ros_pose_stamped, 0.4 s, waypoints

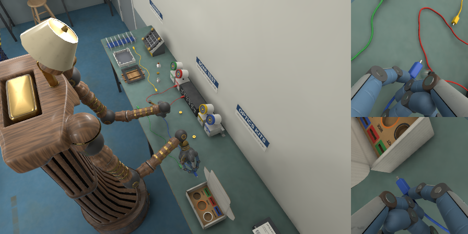R 603 -345 76, 5 -59 -81, -6 80 -59, 0, tips 0 19 149, 10 0 175, 0 -24 109, -11 0 175. L 608 243 76, 6 58 -81, 10 81 58, 0, tips 0 -19 149, 11 -1 174, 0 24 109, -11 -2 174. Base. Camera 198 -962 1688, 25 54 -80, 90 -43 -2
right_pose: {position: {x: 0.6031, y: -0.3451, z: 0.0759}, orientation: {x: -0.036, y: 0.949, z: -0.312, w: 0.015}}
right_gripper: {position: 0.0000}
right_thumb: {thumb_x: 0.0000, thumb_y: 0.0190, thumb_z: 0.1488}
right_index: {index_x: 0.0103, index_y: 0.0003, index_z: 0.1752}
right_middle: {middle_x: 0.0000, middle_y: -0.0239, middle_z: 0.1092}
right_ring: {ring_x: -0.0106, ring_y: 0.0003, ring_z: 0.1749}
left_pose: {position: {x: 0.6082, y: 0.2430, z: 0.0757}, orientation: {x: 0.056, y: 0.950, z: 0.307, w: 0.016}}
left_gripper: {position: 0.0000}
left_thumb: {thumb_x: 0.0000, thumb_y: -0.0186, thumb_z: 0.1491}
left_index: {index_x: 0.0105, index_y: -0.0015, index_z: 0.1744}
left_middle: {middle_x: 0.0000, middle_y: 0.0243, middle_z: 0.1091}
left_ring: {ring_x: -0.0110, ring_y: -0.0017, ring_z: 0.1742}
base: {forward: 0.0000, left: 0.0000, turn_left: 0.000}

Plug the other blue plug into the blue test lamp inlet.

right_pose: {position: {x: 0.6124, y: -0.3174, z: 0.1671}, orientation: {x: -0.149, y: 0.938, z: -0.309, w: 0.051}}
right_thumb: {thumb_x: 0.0000, thumb_y: 0.0235, thumb_z: 0.1439}
right_index: {index_x: 0.0016, index_y: 0.0003, index_z: 0.1701}
right_middle: {middle_x: 0.0000, middle_y: -0.0257, middle_z: 0.1134}
right_ring: {ring_x: -0.0025, ring_y: 0.0004, ring_z: 0.1699}
left_pose: {position: {x: 0.6166, y: 0.2349, z: 0.1662}, orientation: {x: 0.187, y: 0.933, z: 0.302, w: 0.059}}
left_thumb: {thumb_x: 0.0000, thumb_y: -0.0241, thumb_z: 0.1436}
left_index: {index_x: 0.0023, index_y: -0.0019, index_z: 0.1696}
left_middle: {middle_x: 0.0000, middle_y: 0.0256, middle_z: 0.1129}
left_ring: {ring_x: -0.0029, ring_y: -0.0013, ring_z: 0.1694}
base: {forward: -0.0001, left: 0.0001, turn_left: 0.000}
